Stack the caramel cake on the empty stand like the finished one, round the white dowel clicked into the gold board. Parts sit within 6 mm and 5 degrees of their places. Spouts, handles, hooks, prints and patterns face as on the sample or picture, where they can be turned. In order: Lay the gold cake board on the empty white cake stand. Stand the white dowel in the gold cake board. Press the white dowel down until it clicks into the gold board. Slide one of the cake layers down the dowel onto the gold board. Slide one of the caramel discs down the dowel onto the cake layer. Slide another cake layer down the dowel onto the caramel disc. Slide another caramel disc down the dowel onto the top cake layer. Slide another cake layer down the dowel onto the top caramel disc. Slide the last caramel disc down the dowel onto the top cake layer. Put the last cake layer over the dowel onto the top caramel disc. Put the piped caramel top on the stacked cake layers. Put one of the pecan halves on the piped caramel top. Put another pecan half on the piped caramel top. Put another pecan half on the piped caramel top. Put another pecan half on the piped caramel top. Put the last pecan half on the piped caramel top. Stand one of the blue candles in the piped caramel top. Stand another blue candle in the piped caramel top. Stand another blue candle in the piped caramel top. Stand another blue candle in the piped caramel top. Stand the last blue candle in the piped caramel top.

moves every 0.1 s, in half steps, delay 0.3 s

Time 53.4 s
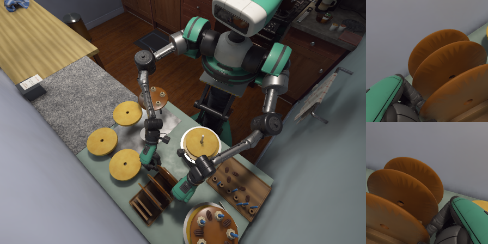C561 R471703298535588468432501427000t515535625i517551625m506544570r490541562l479539556e455649414 L497699274492599508568500574000t515464624i516448626m507456570r490460562l479461555e590658333

R505436506493500507500 L503438503495508510500m500500497r500499498l500499498
R509446510488500514500i502490496m500500497r500501498l500501498 L506446503494514517500
R515458513484500518500 L511462506492518524500e554510489
R518464516481500520500t502513496m500501498r499501498 L514468509491522529500m500499498r499499499l500499499
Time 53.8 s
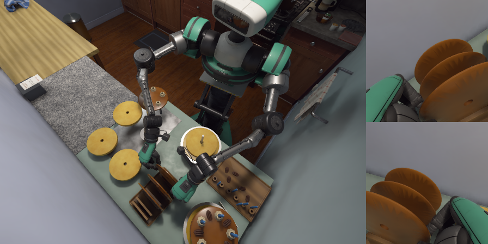C561 R471693298534588467432499427000t515536624i517552626m506544566r490541559l479539553e453644416 L498689274491599507568501573000t515464624i517448626m507456566r491460559l479460553e592654332

R524470521479500522500 L518472514490524531500
R528470525479500524500m500501499l500501499 L520472517490524531500
R531472531480498526500 L524474521490524531500t502487496r500499499l500499499
R532474533480498526500e491500519 L527476524490526531500
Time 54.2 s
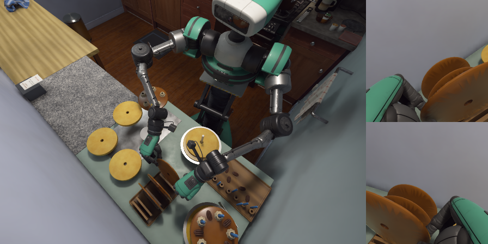C561 R474684300523587456433481428000t515535625i517551625m506544563r490542557l479540551e450643420 L499681276474597503576518562000t515465624i517448626m507456564r490459557l479459552e604658330

R535476533480496529500e494500514 L531480528490526531500
R538476536480496529500e494500514 L534480531490526531500
R542478540483494529500 L537482534490526531500
R543480542484494530500 L536482537489526529500
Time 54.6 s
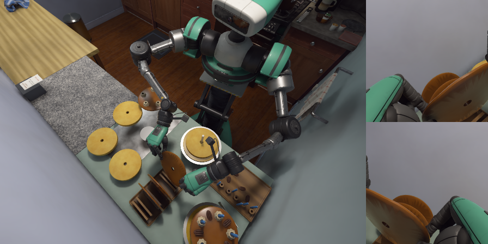C561 R479679306507582444439459432000t516535625i517551625m506545563r490542556l478541551e448643424 L503675280454589502579540546000t515465624i517448626m507455563r490458556l478458551e616665332

R546482545484494533500 L539484540487526528500
R547484546484494533500 L542486543487526528500
R549486548484494533500e500500500 L545488543487526528500
R550488549486494535500e502500496 L546490545484528528500
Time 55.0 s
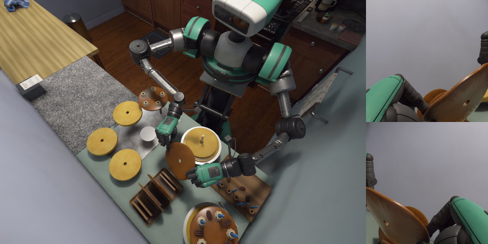C561 R488674314492575434453439436000t516535625i517551625m506545563r490542556l478541551e447644426 L510671287437578504576560527000t515465624i517448626m507455563r490458556l478458551e626672337

R550488549487494536500e503498492 L546490548483528526500
R551492551488494538500e505502487 L546494548482528525500
R550492549490494539500e506500483 L546494548480528523500
R550496549490494539500i501492497r500501500l500501500e508500479 L543498547482528522500
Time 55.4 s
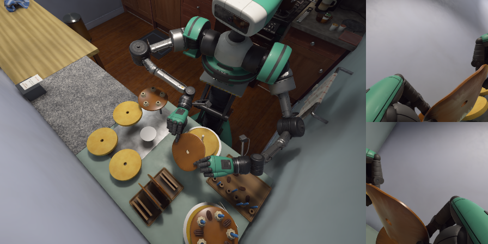C561 R497670324479563425472423443000t517535625i517551625m506545563r490542556l478541551e448644426 L519668297424565508565576507000t516465625i517448626m507455563r490458556l478458551e632681344

R547496546491494538500e510496478 L542498546481528520500
R546498545492496539500 L539500543478528520500
R542498540492498539500 L536500540476528519500
R538502536494498538500 L531504534478526517500
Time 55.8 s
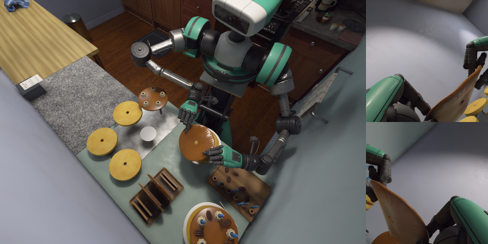C561 R507668334466549419497414449000t517535625i517551625m506545563r490543556l478542551e450644422 L528667307416553514551585485000t516465625i517449626m507455563r490458556l478458551e635688350

R527502527496500528500t498515495 L521504524484520512500
R518502516496500520500e512494481 L512504516490514507500t499487496i502511496r500499499
R507500507499500511500 L505502509494508503500
hold
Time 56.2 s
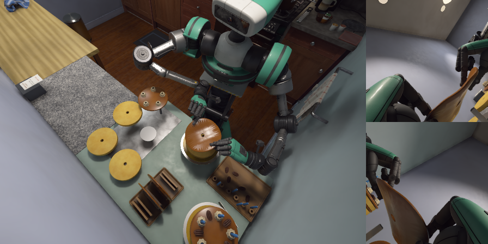C561 R515668342457534417522414453000t518535625i517551625m506545563r490543556l478542551e453645416 L535666314413544521535586463000t517465625i517449626m507455563r490458556l478458551e634691353

L500500500499502499500
R500500500
hold
Lt498486495i502509497
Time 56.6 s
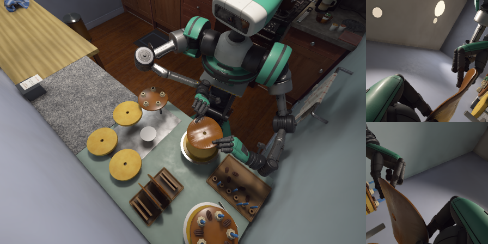C561 R516668344454530417527415454000t517535625i517551625m506545563r490543556l478542551e454644415 L536667316413543523531585458000t517466625i517450625m507455563r490457555l478458551e633691353

hold
R499502501 L500502503
R499508501e497514506 L499508501
R497520503e495530510 L497520503
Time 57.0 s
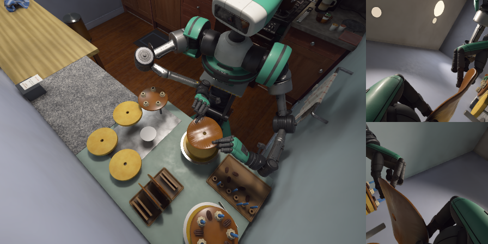C561 R517668344454531417527415454000t517535625i517551625m506545563r490543556l478542551e454644415 L536667316413544523531585458000t517466625i517449625m507455563r490457555l478458551e633691353

R497534503t497515495e498538510 L497536503
R497548503e501546510 L497548503
R499558501e504554513 L499556501
R500562500e505558514 L499562501
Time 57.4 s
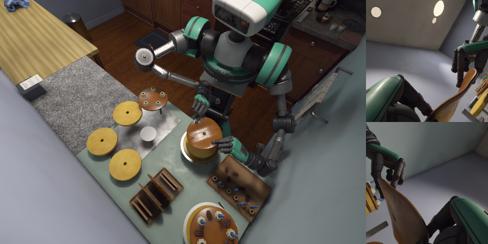C561 R516671344454531417527416454000t517535625i517551625m506545563r490543556l478542551e453649416 L536670316413544523531585458000t517466625i518449625m507455563r490457555l478458551e633692354

R500558500e506554516 L500560500
R500554500e506546513 L500554500
R500546500 L500546500
R501532501t498508498i501496499 L500532500t498493498i500505499
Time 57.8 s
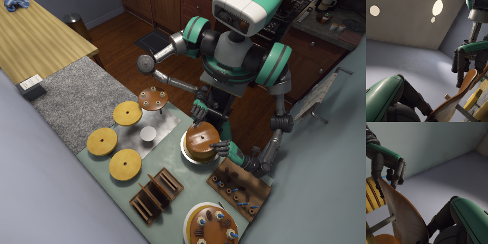C561 R516683344454531417527416454000t517535625i517551625m506545563r490543556l478542551e454660419 L535682316413543523531585458000t517466625i518449625m507455563r490457555l478458551e632695357

R501516501t501500500i500501500 L500516500t501500500i500499500
Rt500499500 Lt500501500
Rt500498500i499501500 L501500501t500502500i500499500
R500498500t500497500i500502501 L500498500t500503500i500499500
